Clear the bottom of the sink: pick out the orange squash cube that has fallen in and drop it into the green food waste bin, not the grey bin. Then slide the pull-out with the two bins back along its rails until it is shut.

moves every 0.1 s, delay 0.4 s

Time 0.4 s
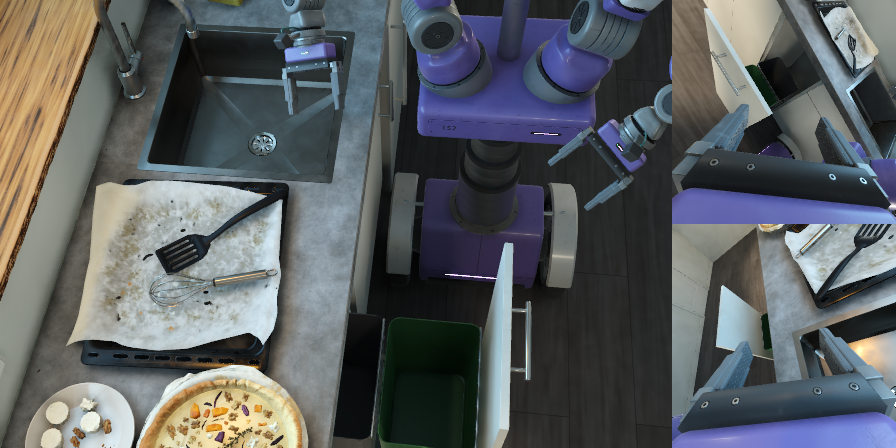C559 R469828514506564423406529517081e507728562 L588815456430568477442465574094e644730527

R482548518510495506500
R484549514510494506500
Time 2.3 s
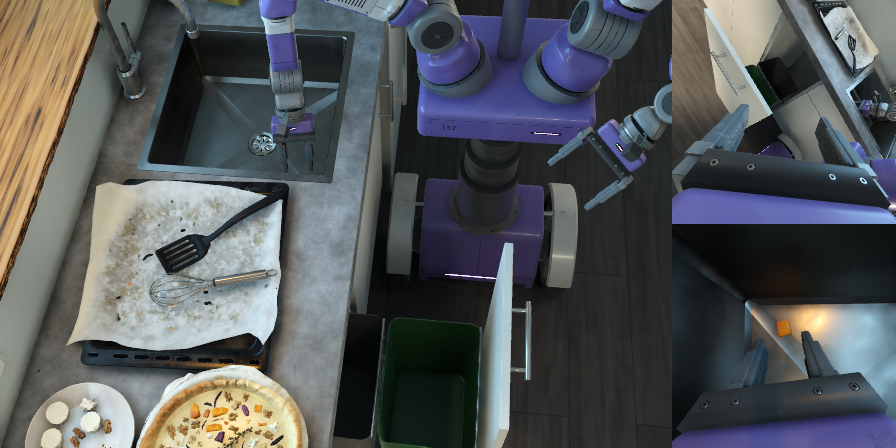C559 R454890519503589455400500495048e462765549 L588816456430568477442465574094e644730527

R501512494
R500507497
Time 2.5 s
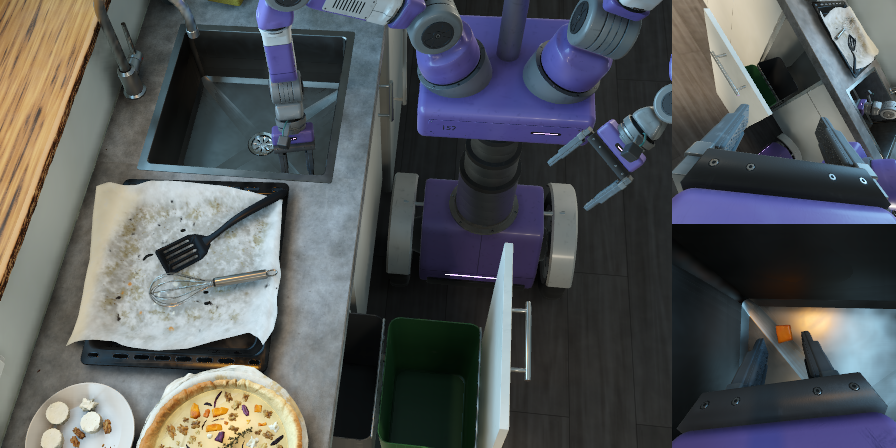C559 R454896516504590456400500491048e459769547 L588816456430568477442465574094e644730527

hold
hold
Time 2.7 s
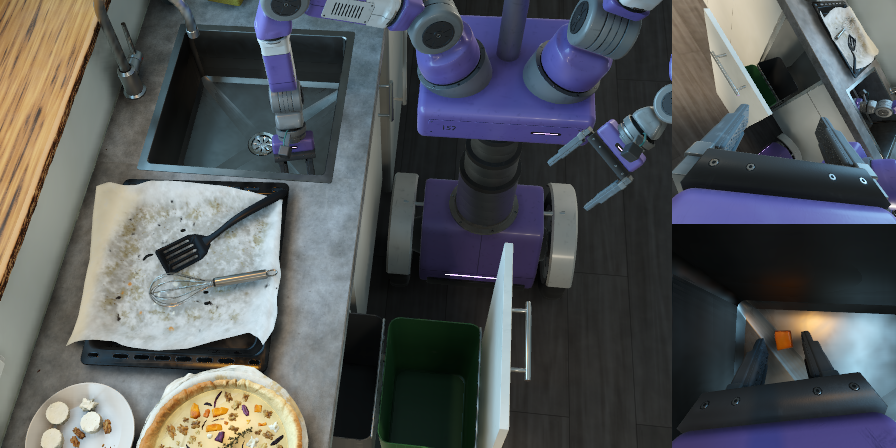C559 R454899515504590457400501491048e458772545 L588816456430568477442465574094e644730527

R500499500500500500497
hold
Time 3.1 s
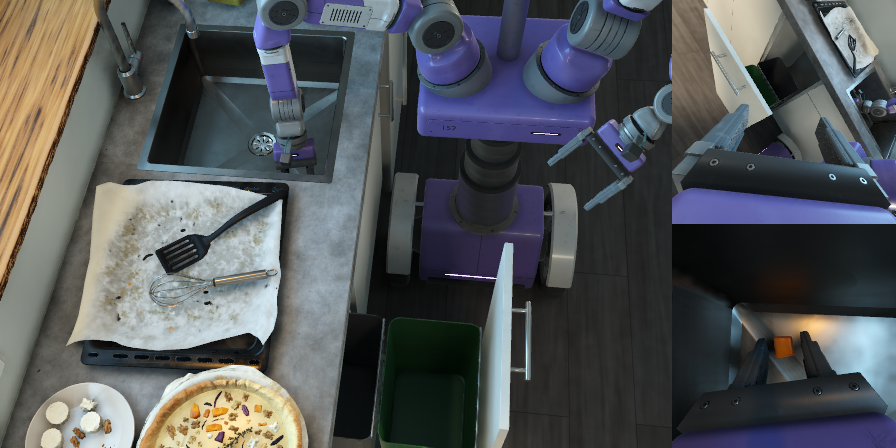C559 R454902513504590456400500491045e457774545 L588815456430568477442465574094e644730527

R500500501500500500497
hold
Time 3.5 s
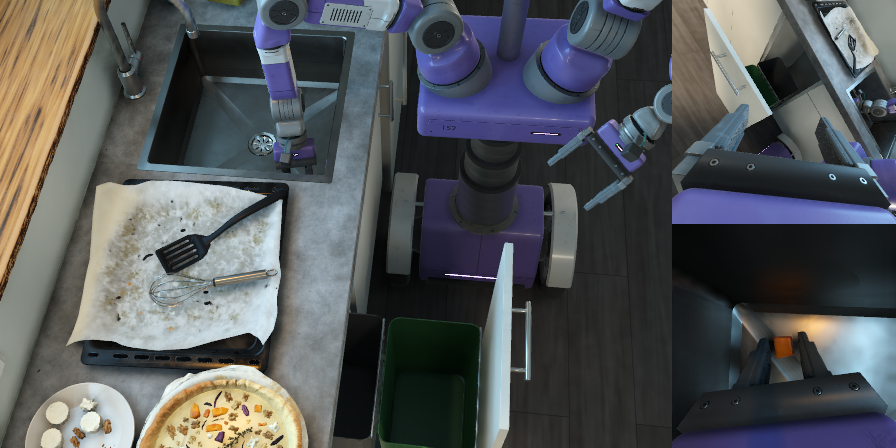C559 R454901513504590456400500491039e457774545 L588816456430568477442465574094e644730527

R500500500500500500497
hold
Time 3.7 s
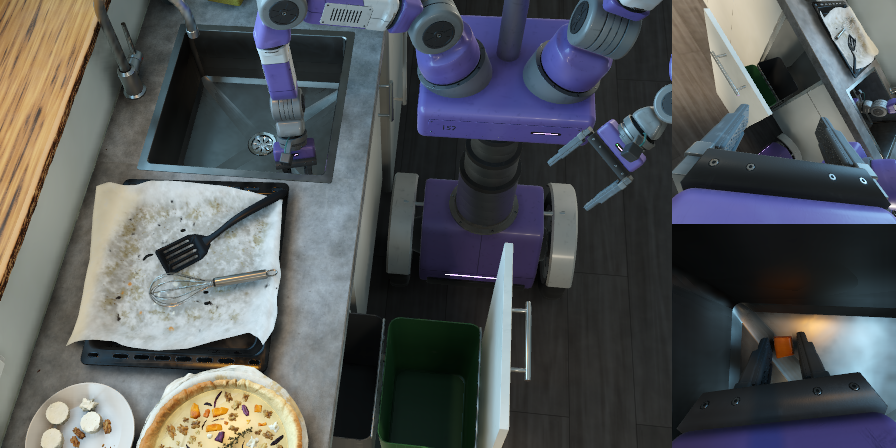C559 R454901513504590456400500491036e457774545 L588816456430568477442465574094e644730527

R500500500500500500497
hold
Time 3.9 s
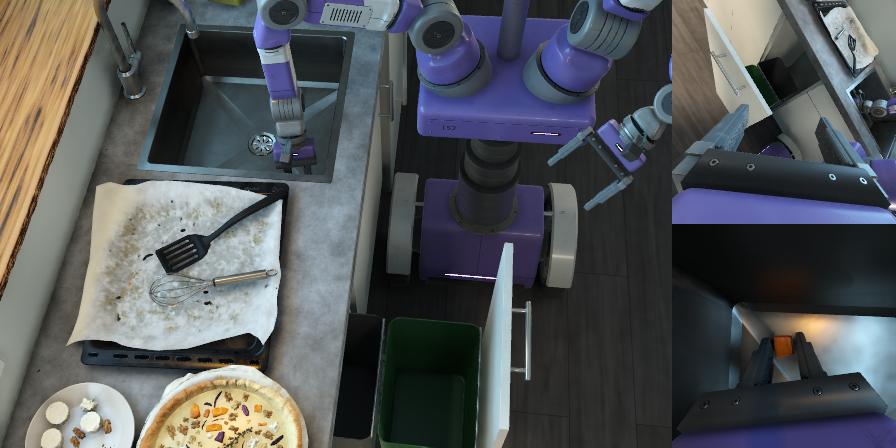C559 R454901513504590456400500491033e457774545 L588816456430568477442465574094e644730527

R500500500500500500497
hold
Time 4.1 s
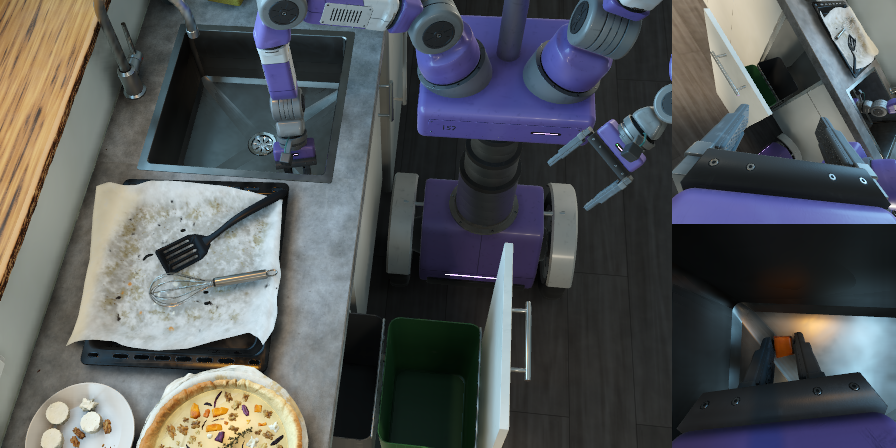C559 R454901513504590456400500491030e457774545 L588816456430568477442465574094e644730527

R500500500500500500497
hold
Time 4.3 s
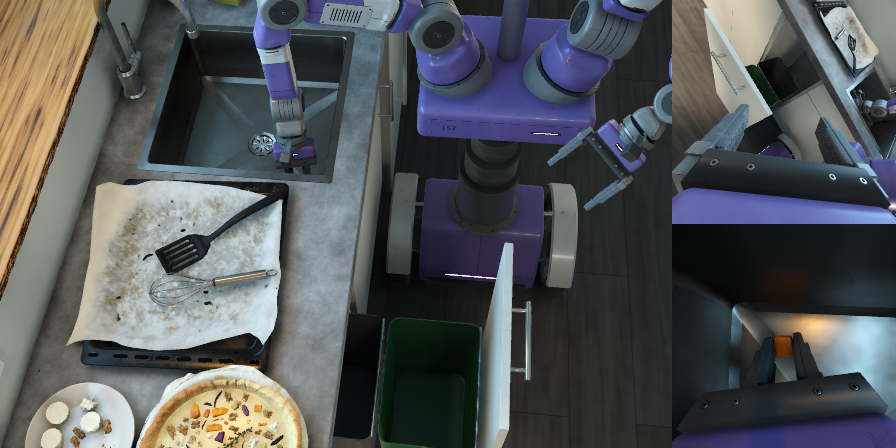C559 R454901513504590456400500491027e457774545 L588816456430568477442465574094e644730527

R500498500
R500488500
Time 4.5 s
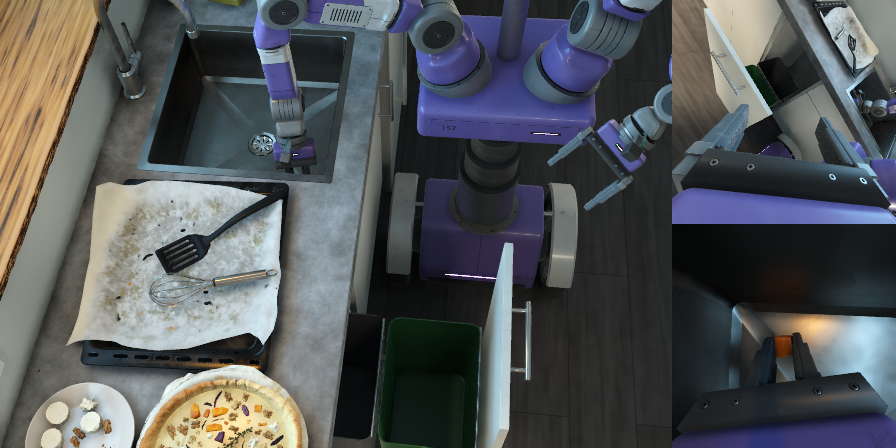C559 R454901513504590456400500491025e457774545 L588816456430568477442465574094e644730527

R500475500
R500464500
R501459500
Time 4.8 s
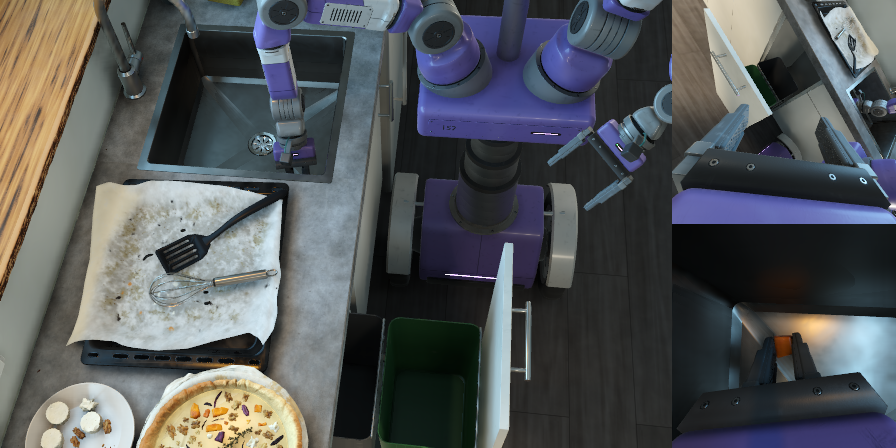C559 R454900513504590456400500491025e458774545 L588816456430568477442465574094e644730527

R500463500
R500472499
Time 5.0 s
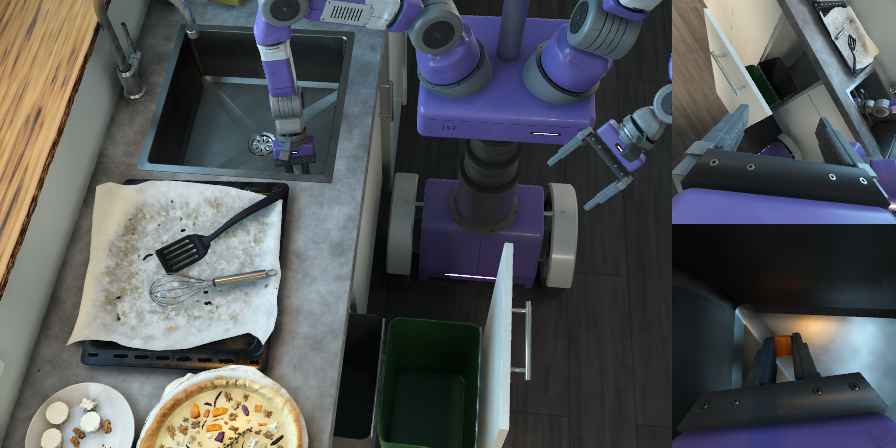C559 R454896513504590456400500491025e460769545 L588816456430568477442465574094e644730527

R500485499500500500500
hold
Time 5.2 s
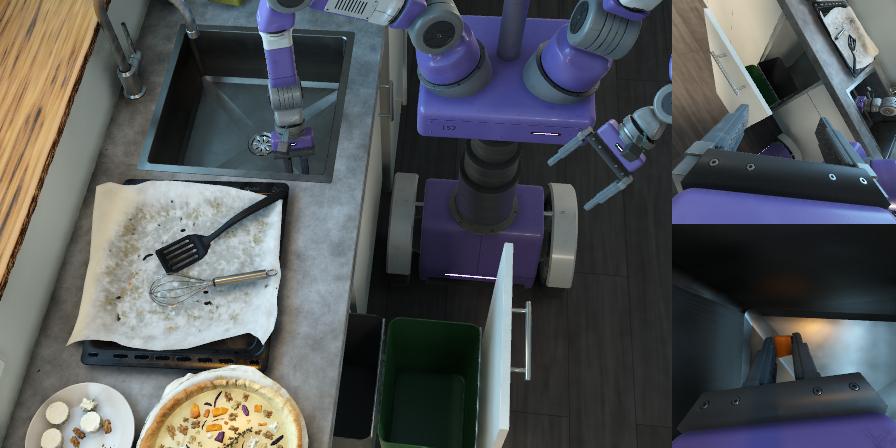C559 R454887513504590456400500491025e465760546 L588815456430568477442465574094e644730527

hold
R500500500
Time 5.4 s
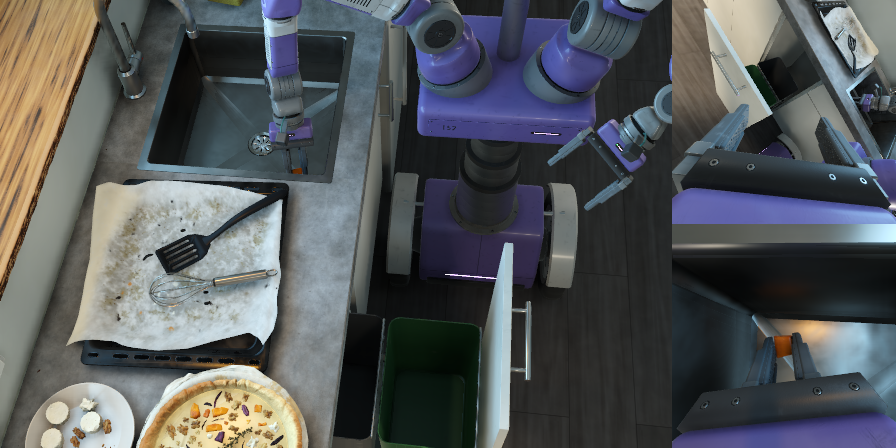C559 R454879513504590456400500491025e469755547 L588816456430568477442465574094e644730527

R500497500
R500485500
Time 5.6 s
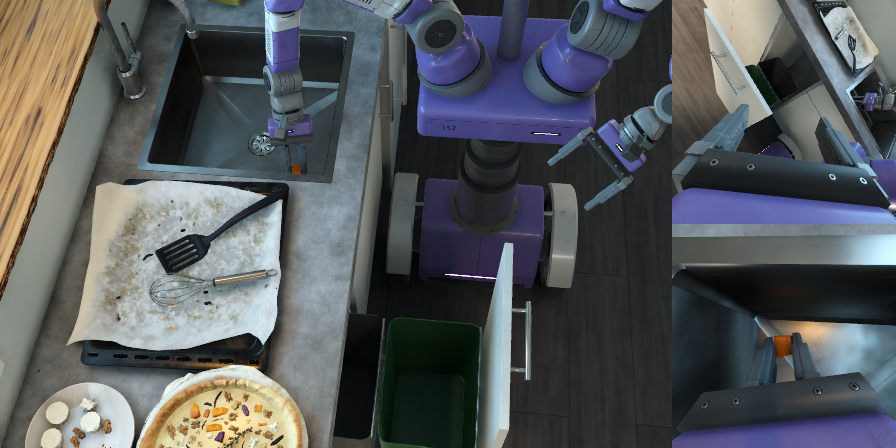C559 R454879513504590457400500491025e469754547 L588816456430568477442465574094e644730527

R501470499
R504458496
R508452492500501500500
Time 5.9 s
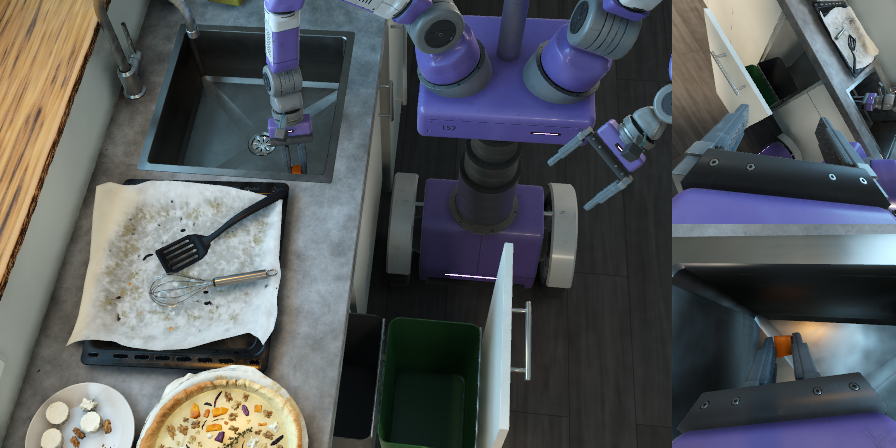C559 R454879513504590456400500491025e470753547 L588816456430568477442465574094e644730527

R515453486
R521458479
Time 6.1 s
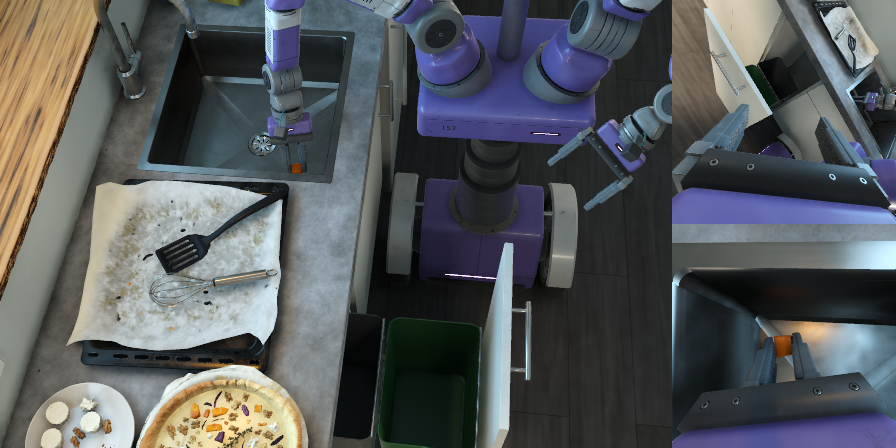C559 R454874513504590456400500491025e474748548 L588816456430568477442465574094e644730527

R527467473499501500500
R531476468
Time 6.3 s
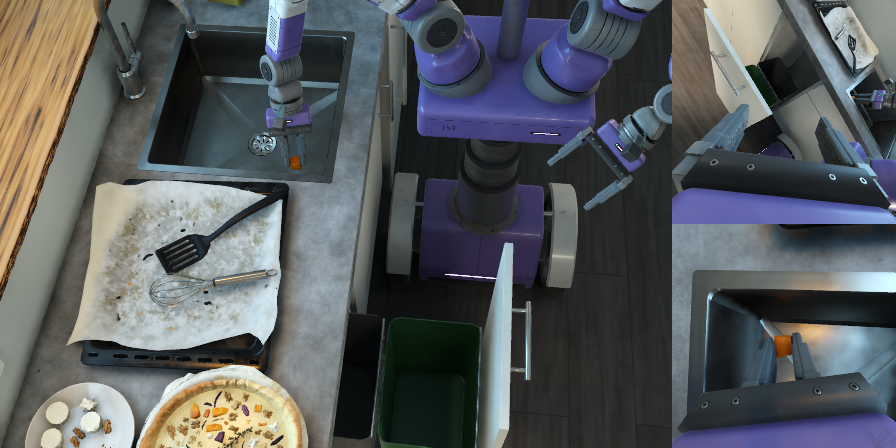C559 R455864512504590456400500491025e483740550 L588815456430568477442465574094e644730527

R535485465
R537492464500501499500
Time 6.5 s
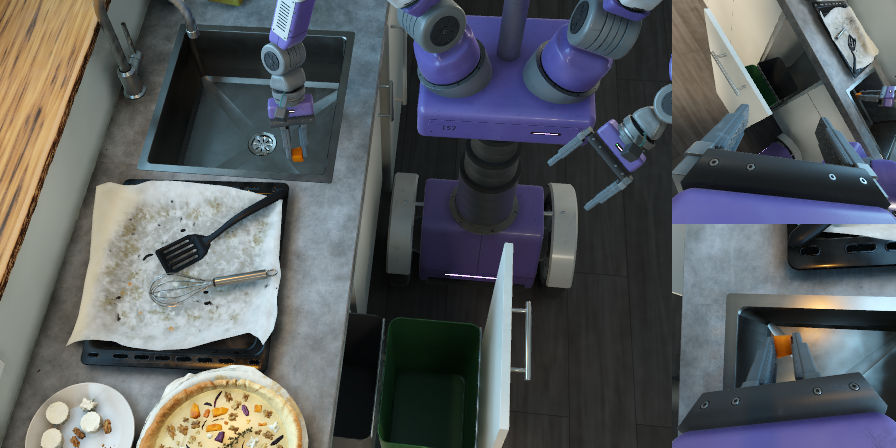C559 R461852507503590456400500492025e492734553 L588816456430568477442465574094e644730527

R538497463
R536500464
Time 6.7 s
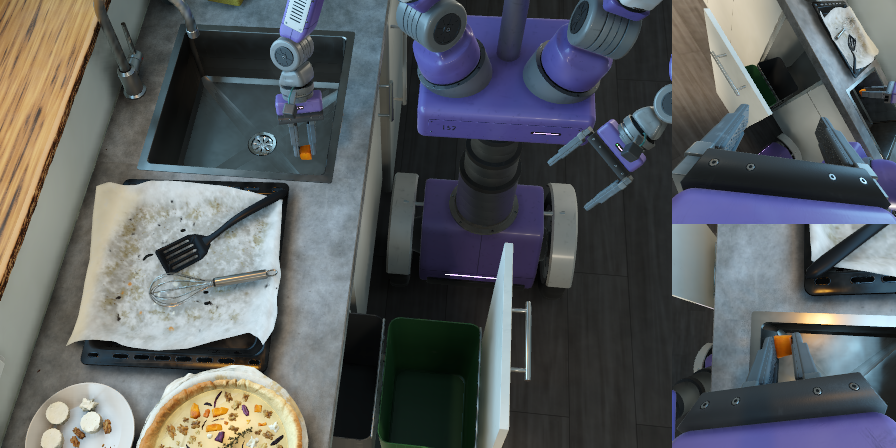C559 R468846501503590456400499493025e497732556 L588816456430568477442465574094e644730527

R528501472499501500500
R520500480
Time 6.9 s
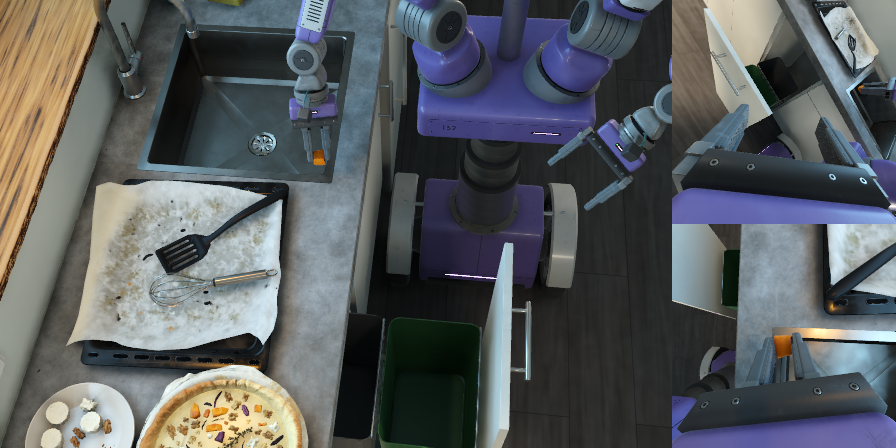C559 R476844493503590456400500493025e499731555 L588816456430568477442465574094e644730527

R516500484
R515501484500501499500
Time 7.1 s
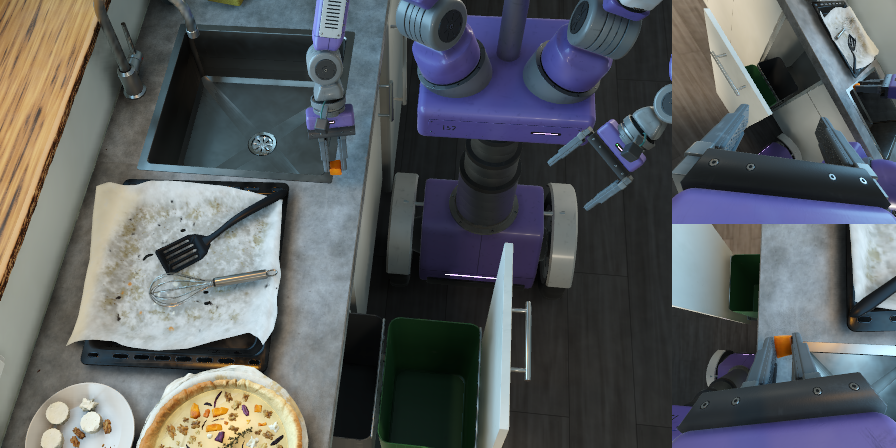C559 R485844485503590456400500493025e498731553 L588816456430568477442465574094e644730527

R516502483
R517503482
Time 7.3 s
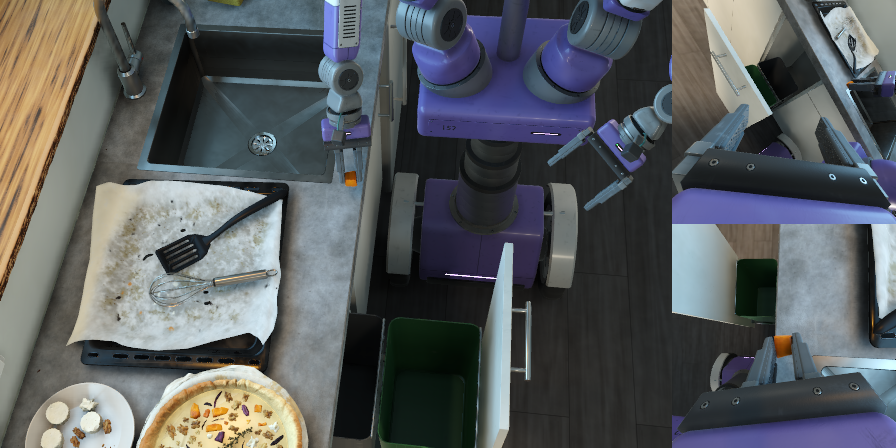C559 R489845482502589455400499494025e498731550 L588816456430568477442465574094e644730527

R519504481
R519505481
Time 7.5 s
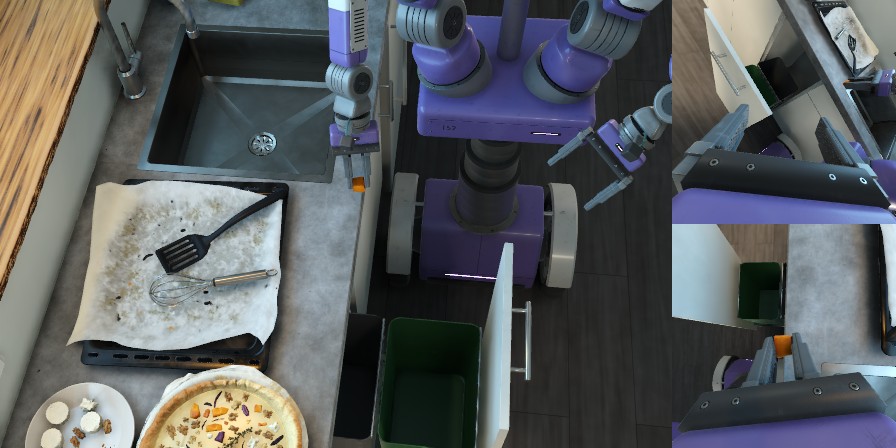C559 R492845479503589455400500494025e498732548 L588815456430568477442465574094e644730527

R521508478
R526514470499501500500
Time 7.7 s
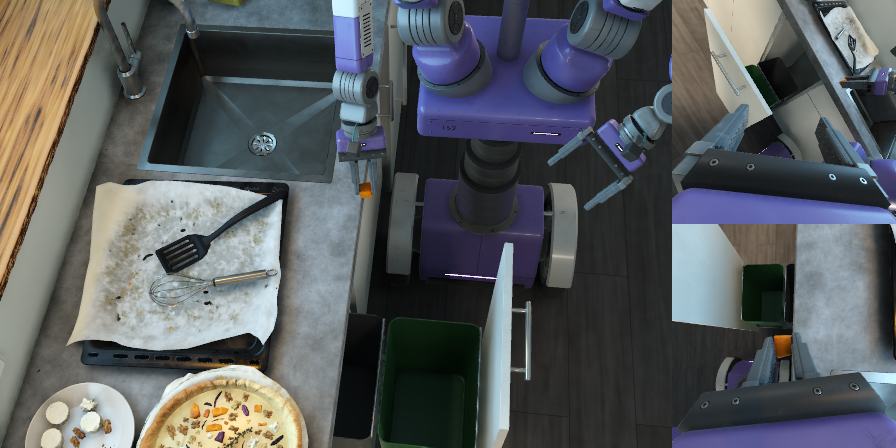C559 R497846474503589455400500494025e499732543 L588816456430568477442465574094e644730527

R529522466
R528528465
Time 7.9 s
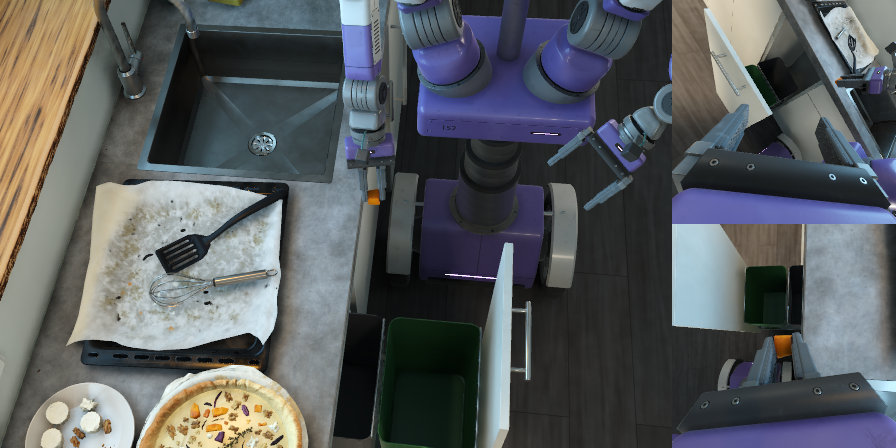C559 R501847470503589455400500495025e502732537 L588816456430568477442465574094e644730527

R524533467e513524450
R520537470499501500500e506530453
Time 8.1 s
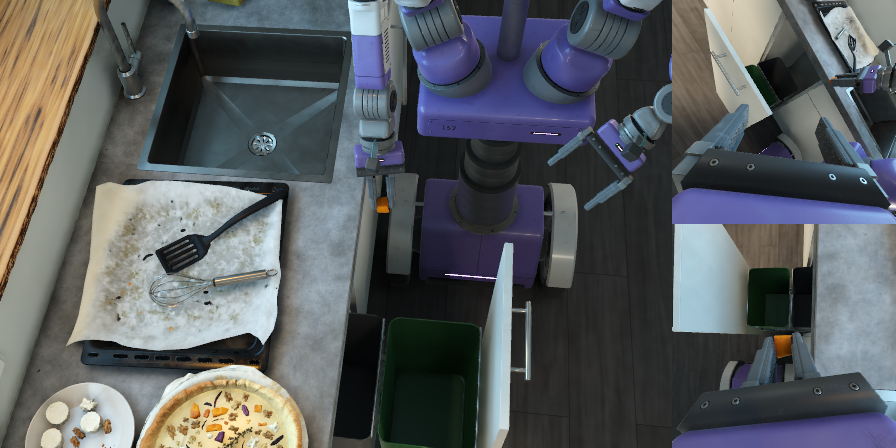C559 R507850464502589455400500495025e506733528 L588815456430568477442465574094e644730527

R516541473e499535457
R512545476e493540461
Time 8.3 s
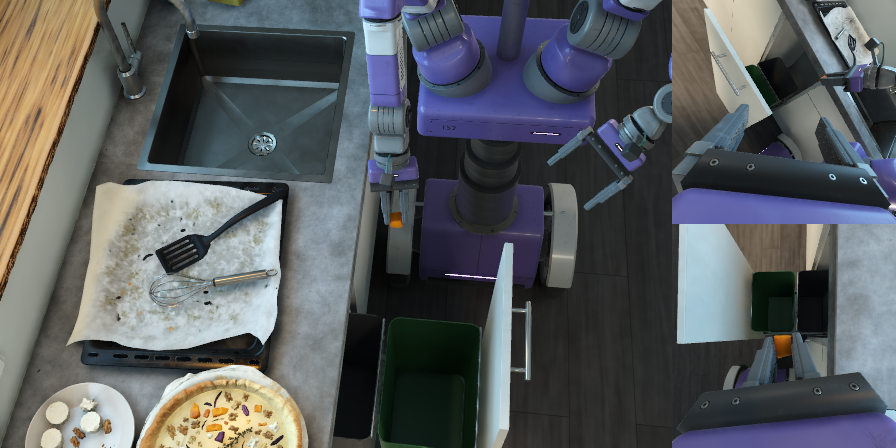C559 R514856456502589455400500495025e511737517 L588816456430568477442465574094e644730527

R508547479500501500500e490543464
R505548482
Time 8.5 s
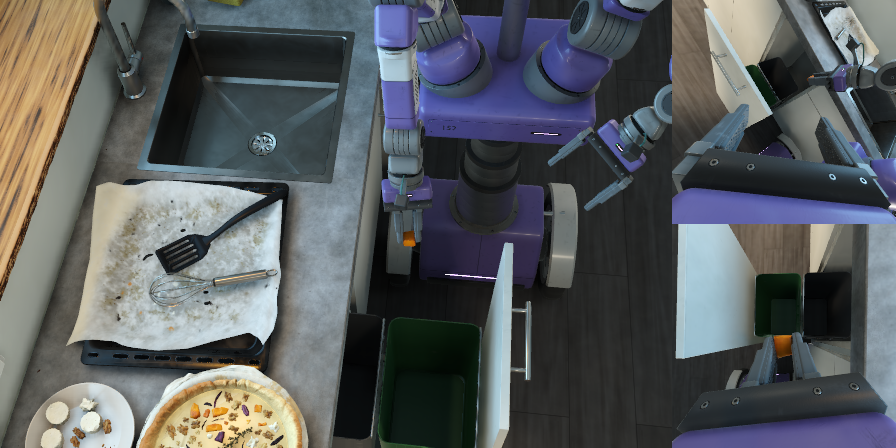C559 R517862451502589455400500496025e513743506 L588816456430568477442465574094e644730527

R503549484
R501550485499500500500
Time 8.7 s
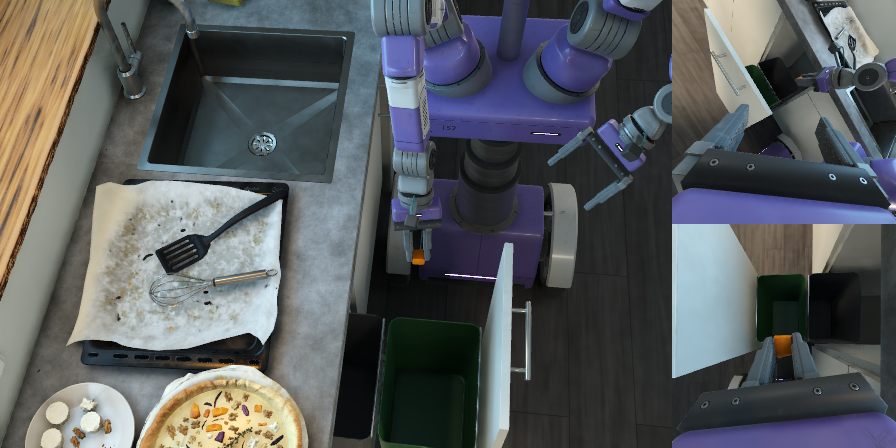C559 R522874444502589454400500496025e513752497 L588816456430568477442465574094e644730527

R500550485
R500551485499501500500
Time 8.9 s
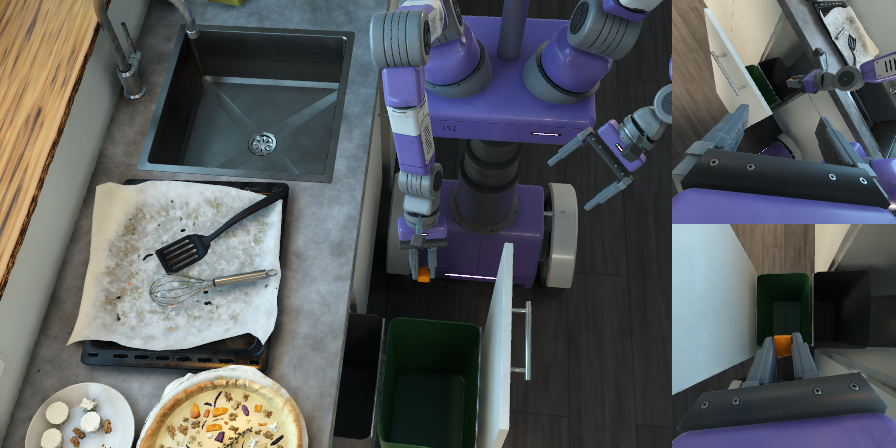C559 R523882441501589455400500497025e512762490 L588815456430568477442465574094e644730527

R501550485e504551485
R501550485e501552490
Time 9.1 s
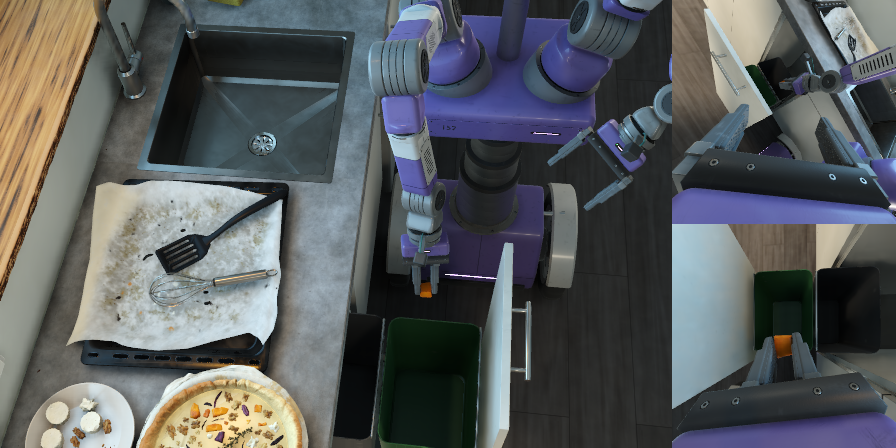C559 R524893438501589454400500498025e511773484 L588816456430568477442465574094e644730527

R500550485
R499550486
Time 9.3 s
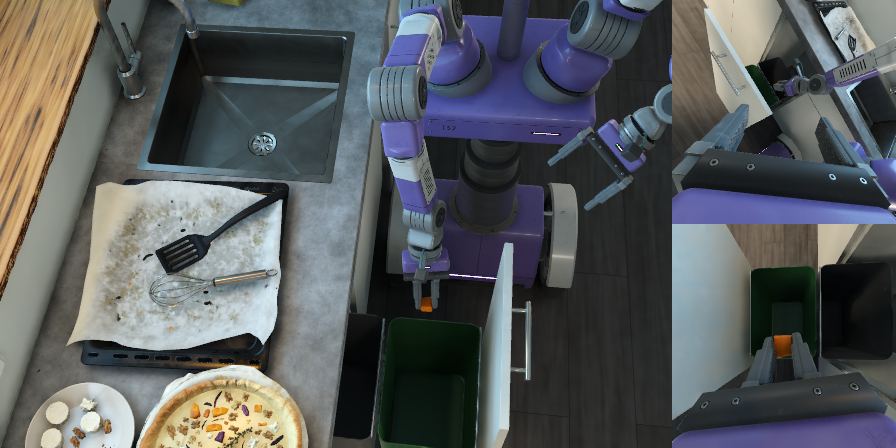C559 R524908433501589454400500498025e511784480 L588815456430568477442465574094e644730527

R500548486499501500500
R501546486
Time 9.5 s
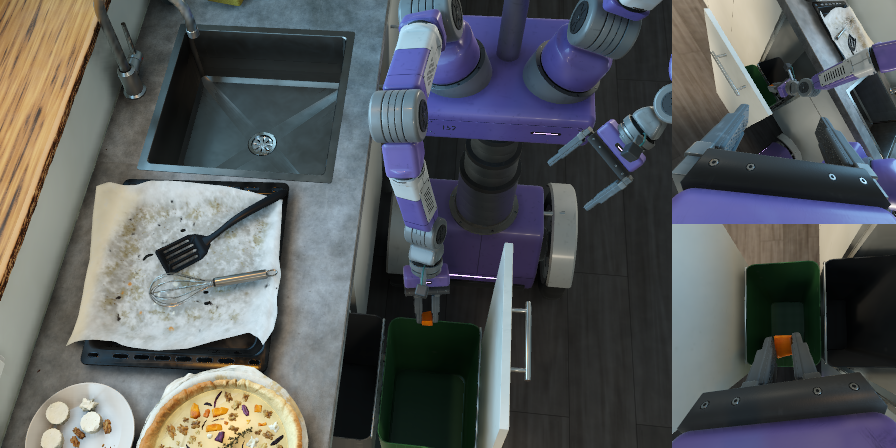C559 R524916431500589454400500498025e512796477 L588816456430568477442465574094e644730527

R501540488
R499529491
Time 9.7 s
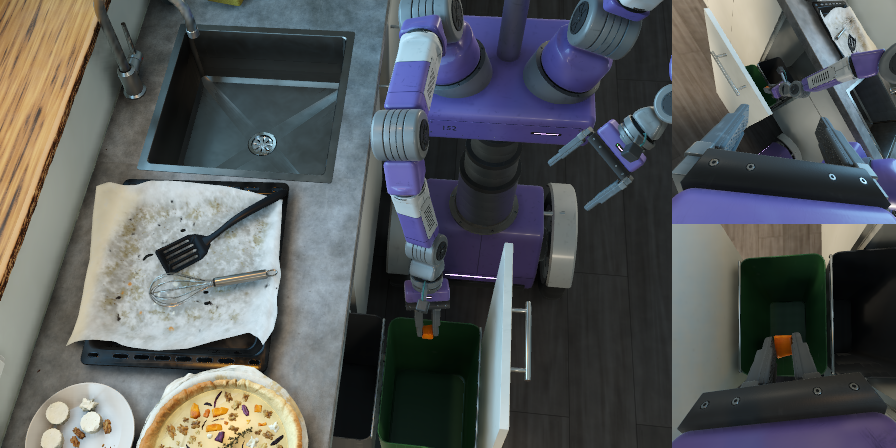C559 R525927428500589454400500498025e512808477 L588816456430568477442465574094e644730527

R499518494500500500526
R500508497
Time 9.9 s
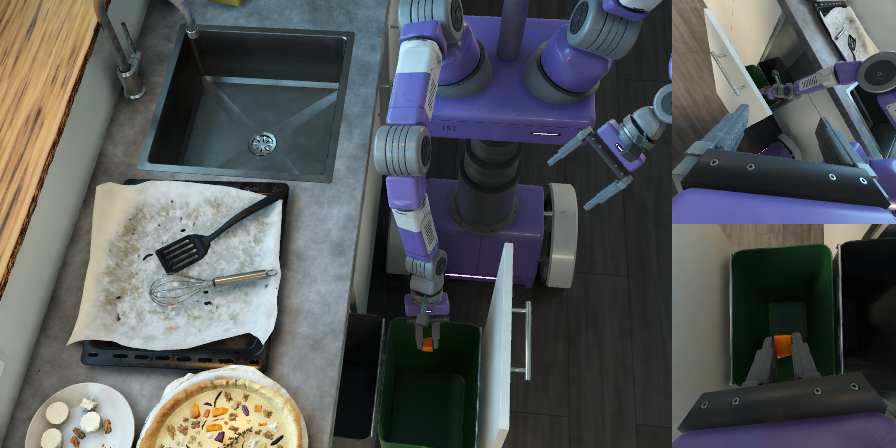C559 R525938425500588453400500500025e515819477 L588815456430568477442465574094e644730527

hold
hold
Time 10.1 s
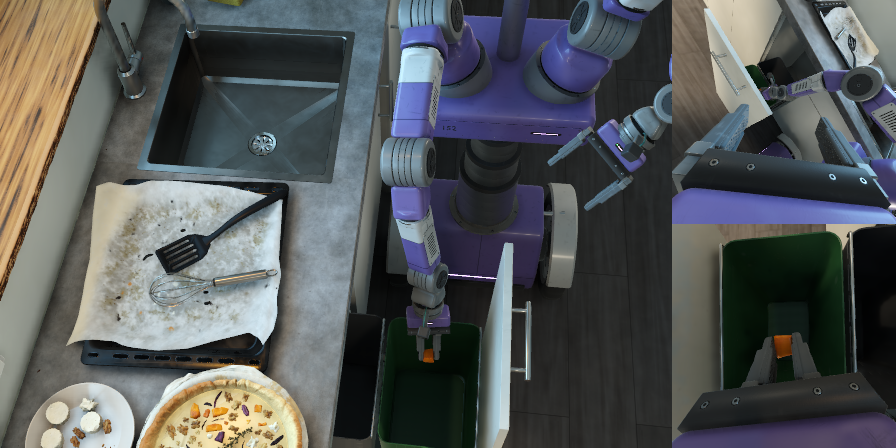C559 R525948422500588453400500500025e517827479 L588816456430568477442465574094e644730527

hold
hold
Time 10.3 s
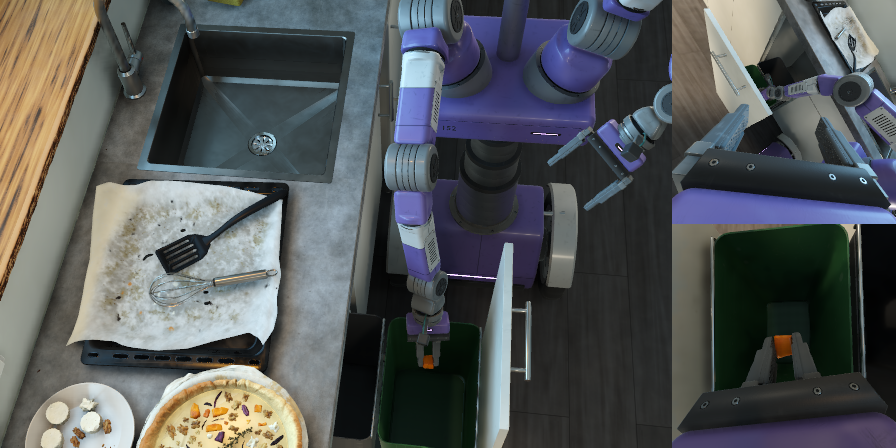C559 R525950421500589454400500499025e518830479 L588815456430568477442465574094e644730527

hold
hold
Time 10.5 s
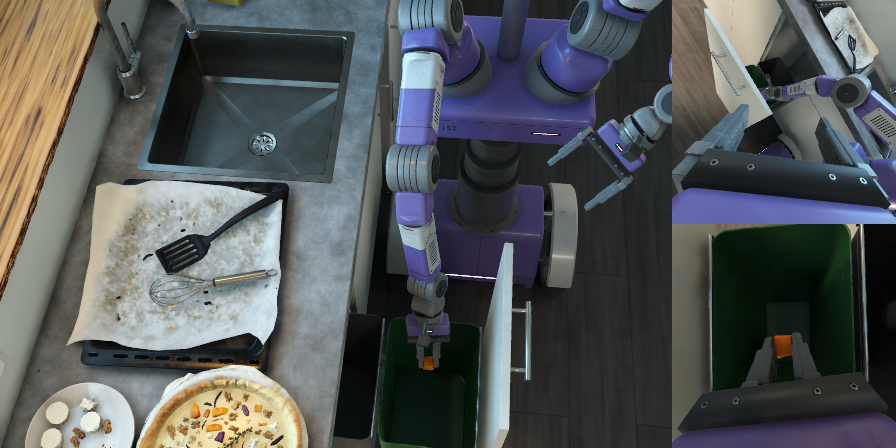C559 R525950421500588453400500499036e518830479 L588815456430568477442465574094e644730527

hold
hold
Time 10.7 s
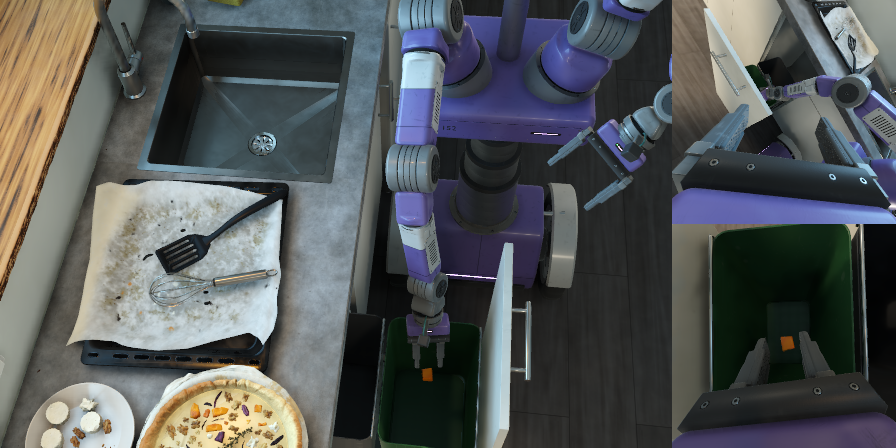C559 R525950421500588453400500499051e518830479 L588816456430568477442465574094e644730527

hold
hold
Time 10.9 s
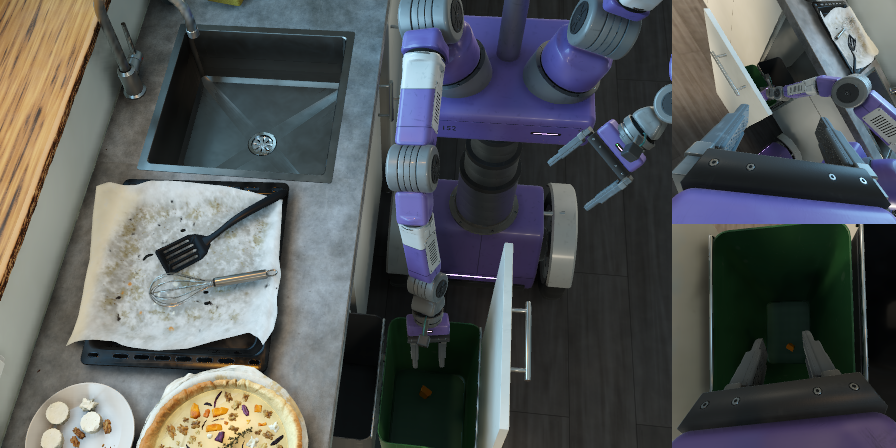C559 R525950421500588453400500499051e518830479 L588816456430568477442465574094e644730527

hold
hold
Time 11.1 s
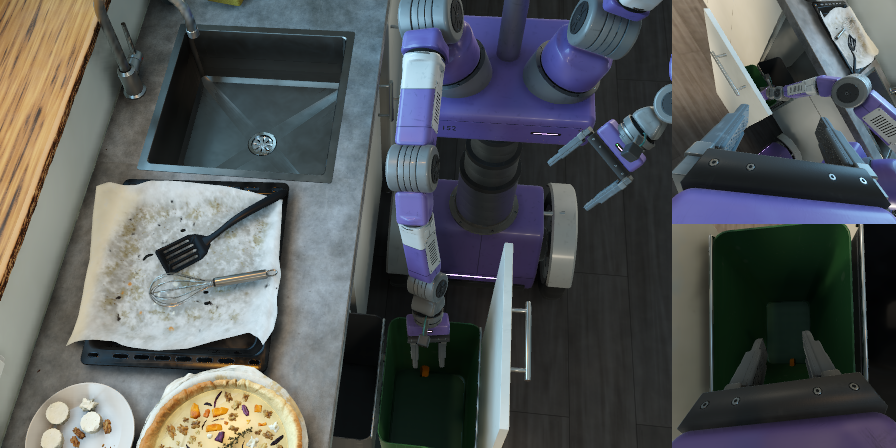C559 R525950421500588453400500499051e518830479 L588816456430568477442465574094e644730527

hold
hold
